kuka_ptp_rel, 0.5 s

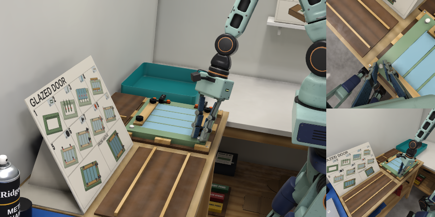R joints 27 26 31 141 5 8 -64, 369 81 892, 14 24 -96, 87 -50 0, 20. Torso joints 393. Base. Camera 198 1592 1534, 18 -92 -35, -97 -22 9

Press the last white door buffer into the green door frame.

PTP_REL {A1 5.38, A2 -10.03, A3 8.10, A4 -2.05, A5 4.43, A6 11.36, A7 0.63}
GRIP(63.5)
